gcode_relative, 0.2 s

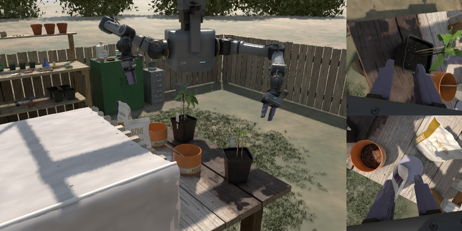R 300 -430 1387, 17 15 -97, 88 -48 8, 34. L 663 239 1244, 47 -45 -75, -15 -89 44, 34. Base. Camera 2015 -582 1839, -91 21 -36, 22 97 0

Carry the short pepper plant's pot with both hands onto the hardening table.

T1 G91 G1 X0.2 Y9.1 Z-44.9 A3.3 B-0.6 C-6.2 S34.0
T2 G91 G1 X2.8 Y-3.3 Z-6.2
